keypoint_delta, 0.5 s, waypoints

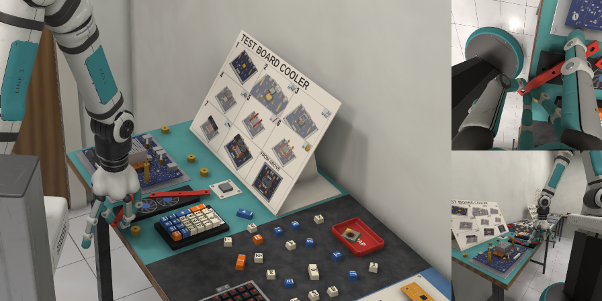R -196 1056 1289, 0 100 0, 96 0 -28, 12, tips 0 -14 145, 98 -32 141, 7 12 145, -7 12 145, -94 -30 143. Base. Camera 1085, 2 56 83, 100 -4 0

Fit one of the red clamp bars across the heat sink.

R494425546513500501488500501t500521485i502499499m491483488r508482488l504501502 B500500500
